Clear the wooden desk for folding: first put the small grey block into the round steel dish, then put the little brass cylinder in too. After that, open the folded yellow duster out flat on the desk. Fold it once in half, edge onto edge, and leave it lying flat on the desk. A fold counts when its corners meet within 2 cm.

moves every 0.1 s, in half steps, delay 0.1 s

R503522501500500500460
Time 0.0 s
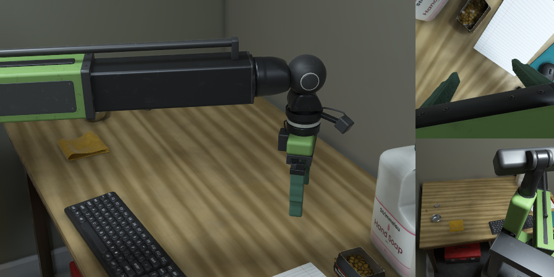C528 R546689543500600500477500403110e524624541

R493522519500492500460
R479522549502482499460
R461522588502466499460
R444522625503452498466
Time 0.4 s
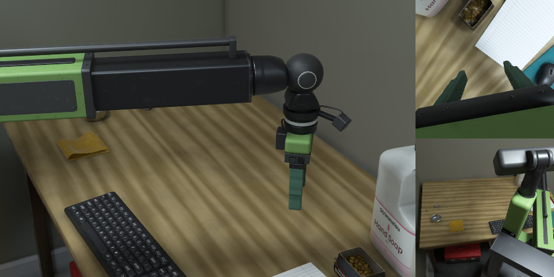C528 R544689547500600500481500402070e523624543

R432522648503442498500
R425522663503436498500
R421520667505434497500
R420520670505432497500
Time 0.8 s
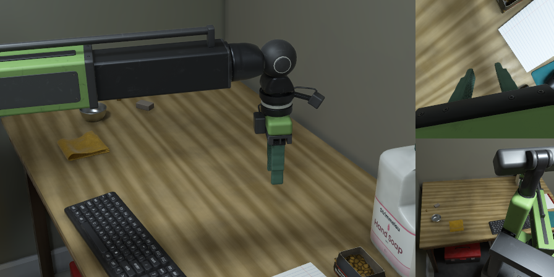C528 R534689569502600502511502401043e513624559

R420520670505432497500
R422520669505434497500
R422518669504434495500
R422518669504434495500
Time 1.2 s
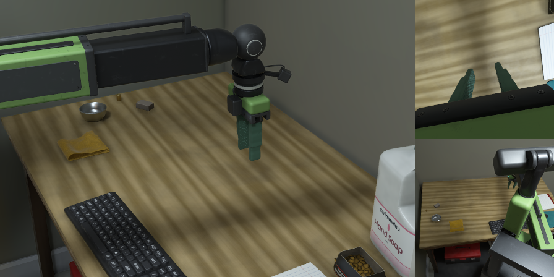C528 R522689594503600505545503410043e502624579

R422518669504434495500
R420518670504434495500
R422516669503434493500
R420516670503432493500
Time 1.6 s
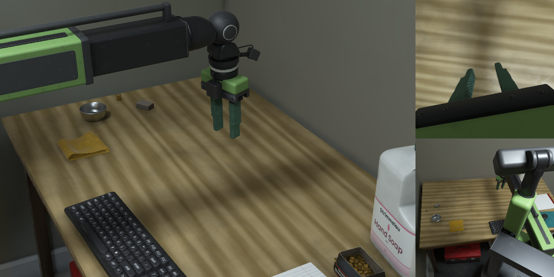C528 R510689620504600507572502431043e490624600

R422516669503432493500
R420516670503434493500
R420514670505434492500
R420514670504434491500
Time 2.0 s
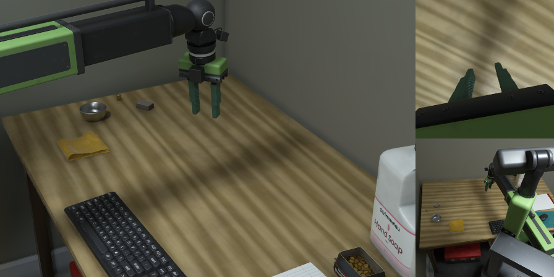C528 R498689645505599509592499461043e480624621

R421514667504434491500
R421512667504434491500
R421512667504434491500
R420512670503434489500
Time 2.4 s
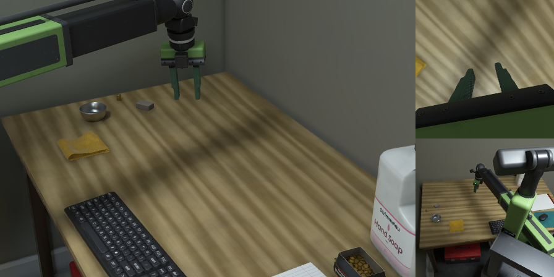C528 R486689671506599512600495494043e469624642

R420512670503434489500
R420512670501434490500
R422510669501434490500
R422510669501434487500
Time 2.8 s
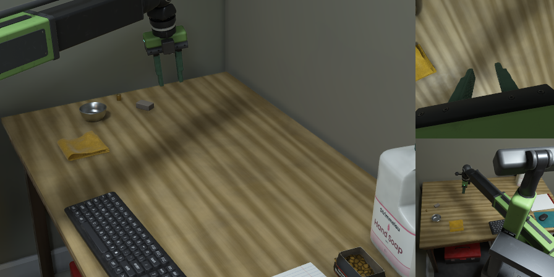C528 R473689697507599515595489529043e458624663

R422510669501434487500
R420508670501434487500
R420508670501434487500
R420508670501434487500
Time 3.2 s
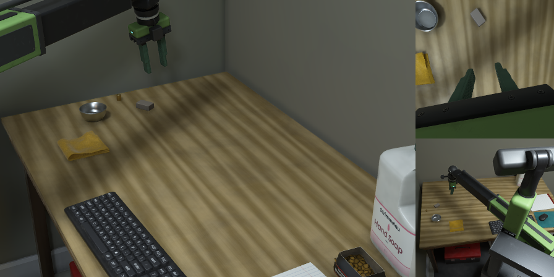C528 R461689722508598517579483559043e448624686

R427508654501442487500
R439506628501450487500
R458506588502466492500
R477506550
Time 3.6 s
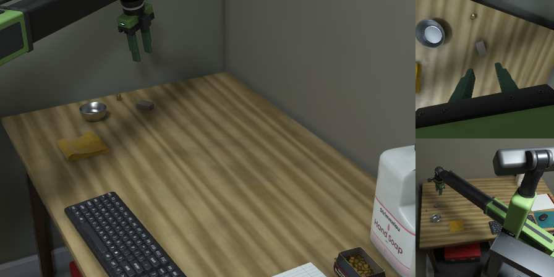C528 R450689745509598519556479580043e438624707

hold
R498508508
R500508504500498500500
hold
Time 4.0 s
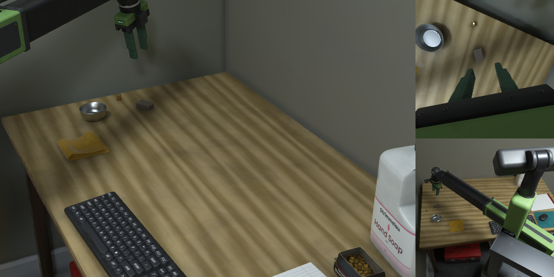C528 R448689749509597521551478583043e435624712

hold
hold
R502512499
R502524499e478514502
R502540499e479532504
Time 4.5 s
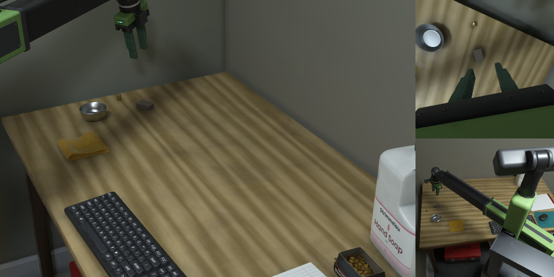C528 R448689749509597521550478583043e435625712

R503558501e478546507
R503574501e479558508
R503586501e479562508
R503586501e479564508
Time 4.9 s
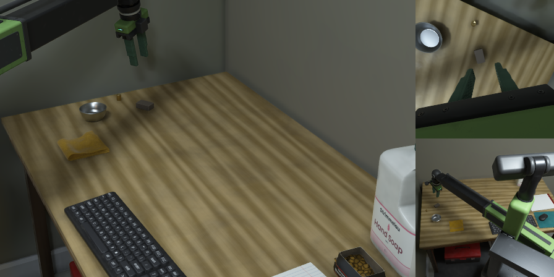C528 R448696749509598520551478583043e435630712

R503584501e478564507
R503584501e477564505
R503586501e479564504
R501584502e479564504
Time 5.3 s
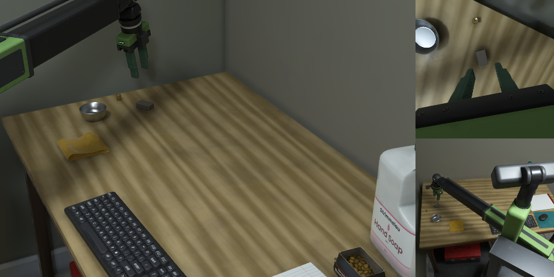C528 R448706749509598520551478584043e435640712

R501584502e479564504
R501580502e479564504
R503568501e477562500
R503550501e478544499
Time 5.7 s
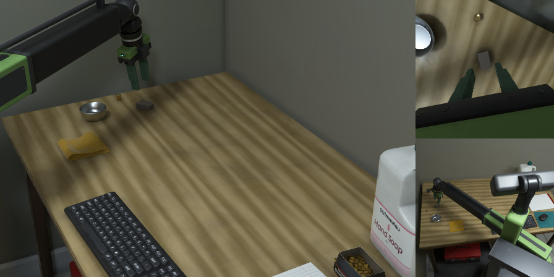C528 R448716749509598520551478583043e435650712

hold
hold
hold
hold
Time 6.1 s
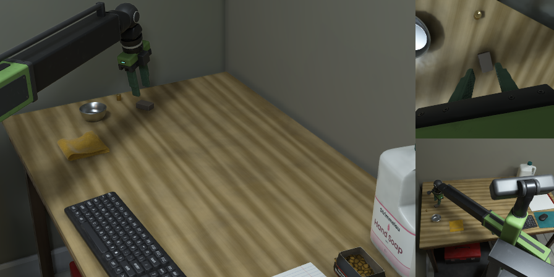C528 R448720749509597521551478583043e435655712

R507506512506502499496
R512504523510502496500
R512502523510502496500
hold
hold
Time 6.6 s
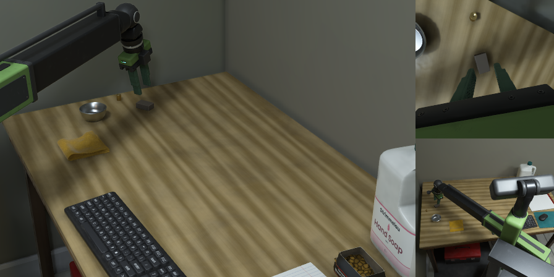C528 R449719752510597524551474582039e435656712

R504508502
hold
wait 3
R503514501
R503526501e478518502
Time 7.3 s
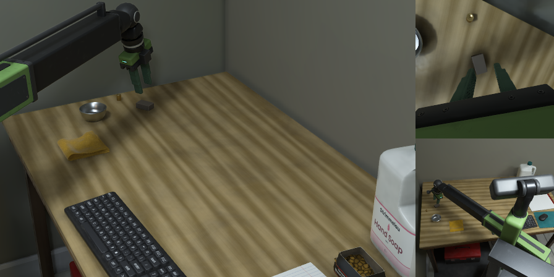C528 R450719752511596525551473582039e435655712

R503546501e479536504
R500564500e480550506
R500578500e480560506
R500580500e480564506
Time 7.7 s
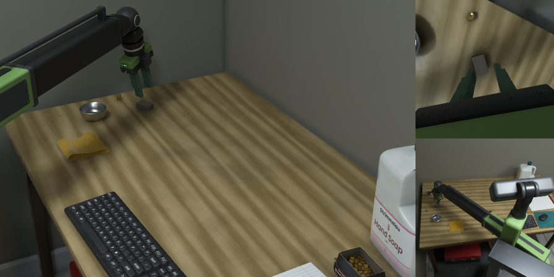C528 R450723752511596525551473582039e435659712

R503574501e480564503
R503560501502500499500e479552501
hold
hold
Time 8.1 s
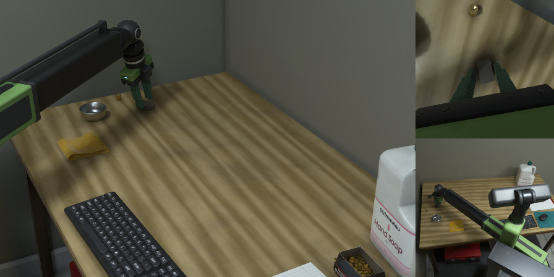C528 R450733752511596525551473582039e435669712

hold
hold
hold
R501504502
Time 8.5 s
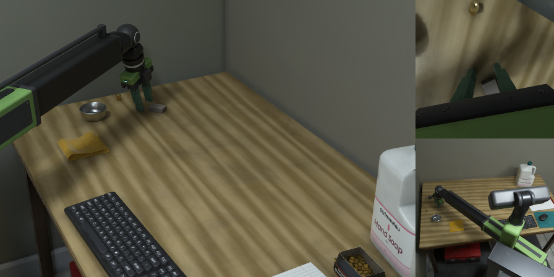C528 R450734752512596526551472582039e435671712

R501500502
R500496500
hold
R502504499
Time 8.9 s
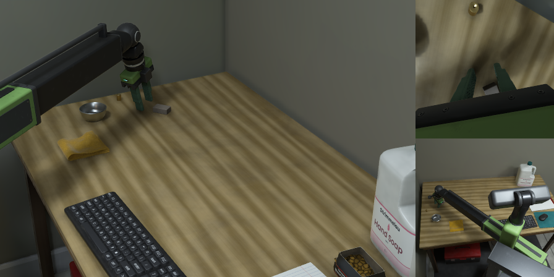C528 R450733752512596525551472582039e435670712

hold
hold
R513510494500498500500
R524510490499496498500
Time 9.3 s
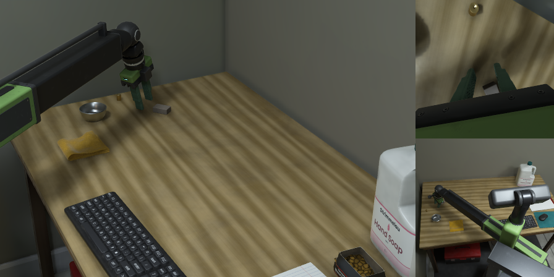C528 R450733752511596525551473582039e435669712

R540510482498492497500
R551510475496490498500
R556508472496488498500
R559510470496488498500
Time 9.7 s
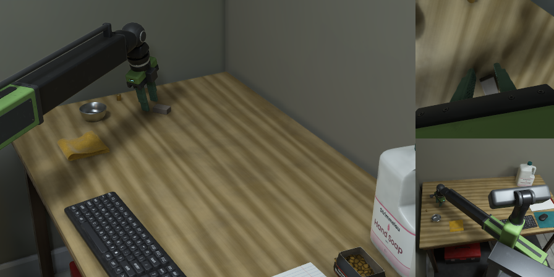C528 R455733750512596525547473584039e439670710

R551510473498488497500
R543510478498490497500
R528510485
hold
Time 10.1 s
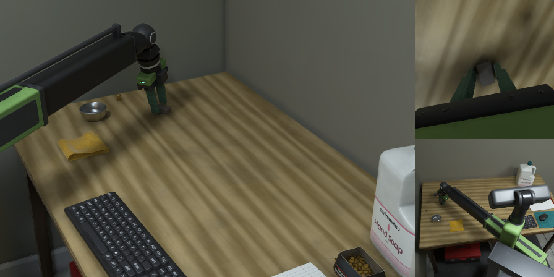C528 R463733746512596524542473587039e446669707

hold
hold
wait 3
R501512502
R501516502
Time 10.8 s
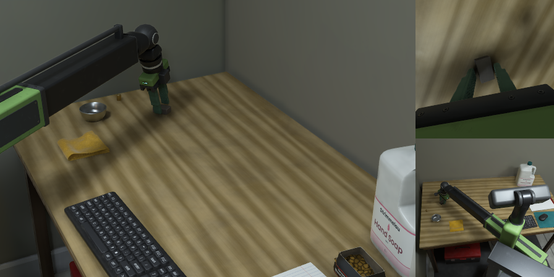C528 R464733745512596524541473587039e447669706

R501520502
hold
hold
hold
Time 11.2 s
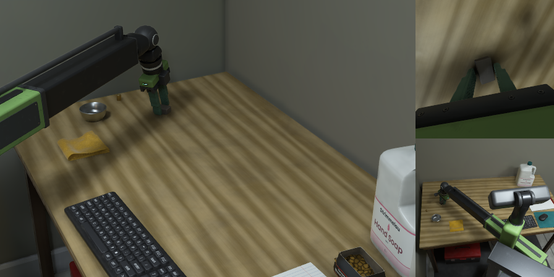C528 R464734745512596524541473587039e447671706

hold
R502510499500500500483
hold
hold
hold
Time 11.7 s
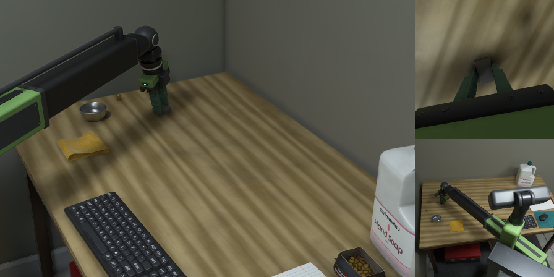C528 R464734745512596524541473587031e447671706

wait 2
R501510502500500500492
hold
R501504502
R503492501e480480506
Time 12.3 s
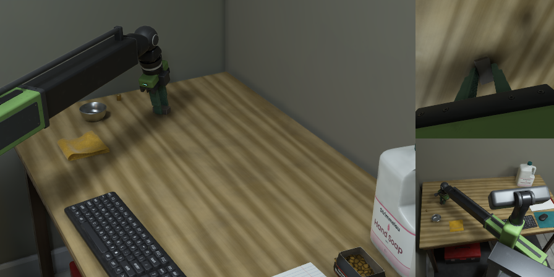C528 R464734745512596524541473587029e447671706

R502472499e480464503
R502454499e479450501
R502440499e478440499
R503438501e478436499
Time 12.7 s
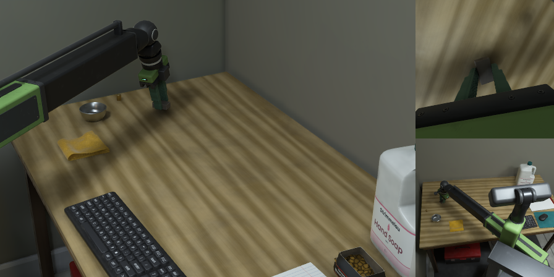C528 R464729745512596524541473587029e447667706

R503444501e480436506
R503460501e482448509
hold
hold
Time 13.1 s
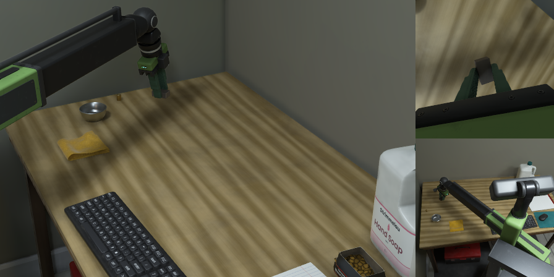C528 R464719745512596524541473587029e447657706

hold
hold
R476512496498510504500
R450514491495520508500
R416516486491534513500
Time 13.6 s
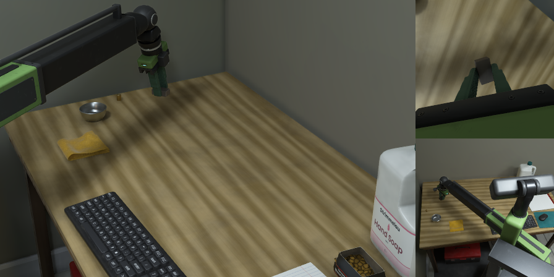C528 R464719745512596524542473587029e447655706

R393516480489544516500
R377518478488550519500
R369516476486554518500
R366516475486556518500
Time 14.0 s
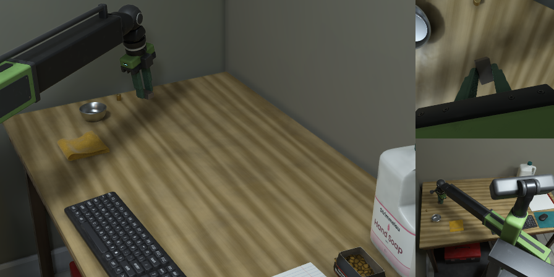C528 R449720742509598517560480578029e436655707

R366514475485556517500
R366514475483556515500
R370512477485554514500
R386510479486548511500
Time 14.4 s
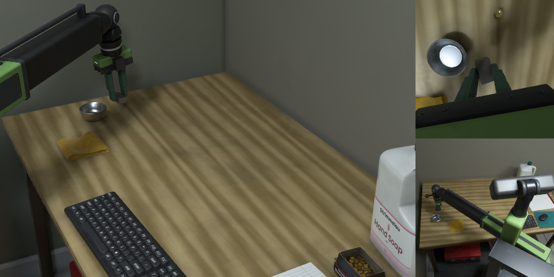C528 R429721739505600508581492558029e420655709

R409508483489538509500
R443506488492526505500
hold
R489506497497506502500
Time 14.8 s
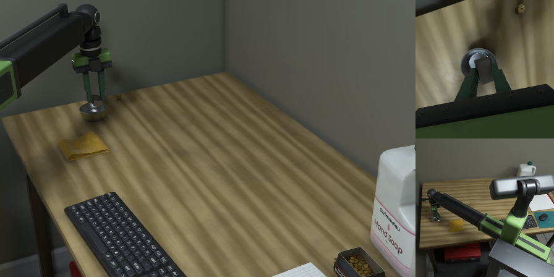C528 R413722736501600501592499539029e409655710

hold
hold
hold
hold
hold
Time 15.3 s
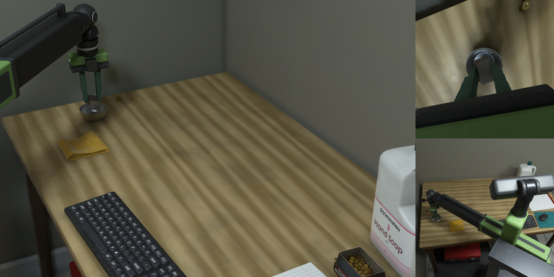C528 R412722735500600500593500536029e408655711

R501516502e479510504
R501532502e479526504
R501550502e479544504
R503558501e479552504
R502554499e480548503
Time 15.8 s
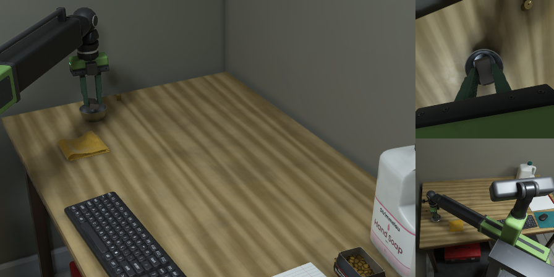C528 R412725736500600500593500536029e408658711

R502538499
hold
hold
hold
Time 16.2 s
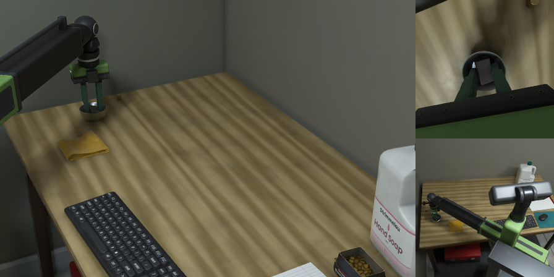C528 R412731735500600500593500536029e408664711

hold
R503506501500500500510
R503506501500500500505
hold
hold
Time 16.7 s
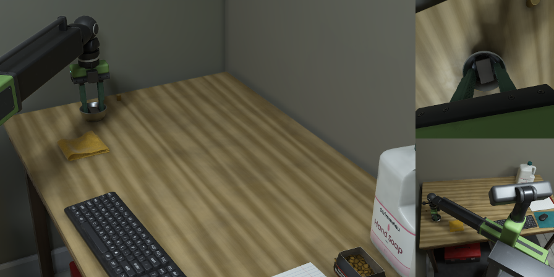C528 R412731735500600500593500536035e408664711

hold
hold
hold
R500500500
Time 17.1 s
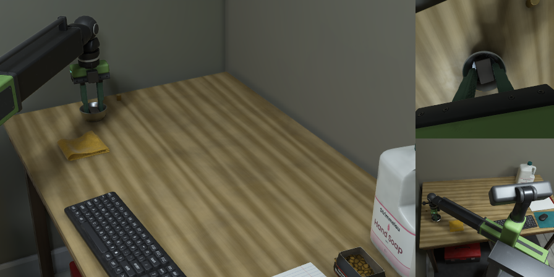C528 R412731735500600500593500536034e408664711

R500486500e482480504
R501470502e482466504
R503460501e482456504
R503466501e482460504
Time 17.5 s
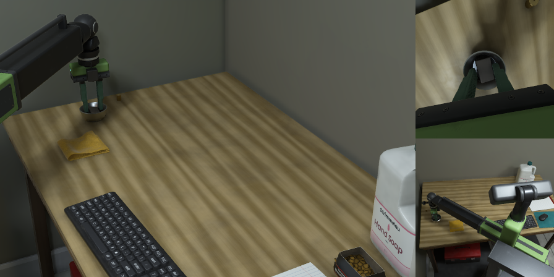C528 R412729735500600500593500536034e407662711

hold
hold
hold
hold
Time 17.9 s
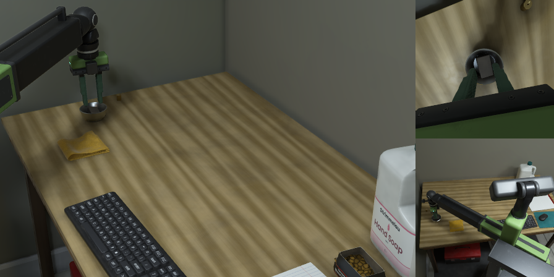C528 R412724736500600500593500536034e408657711

R513504525509510499500
R527502554519520500500
R543500588532532501500
R558494615540542503500
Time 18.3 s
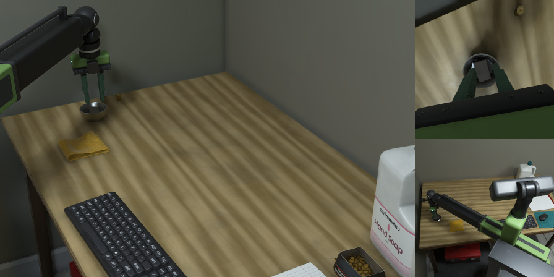C528 R414723740501600505595498531034e409657712

R566488631546548506500
R566480636549550510500
R559478621544544510500
R548478595539536509500
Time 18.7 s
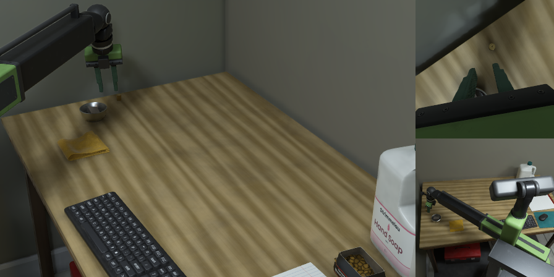C528 R423721758501596526600497507034e416657716

R531486561
R517494532515512502500
R508500514
hold
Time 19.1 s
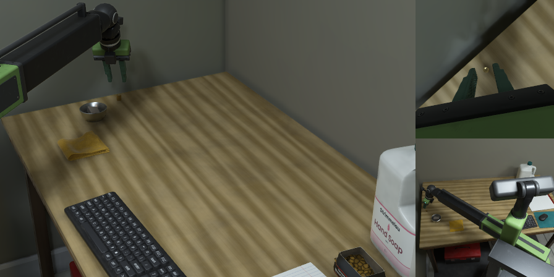C528 R428718768503592539600500494034e421657718

hold
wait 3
R500512500
R500524500e482518504
R500544500e482534504
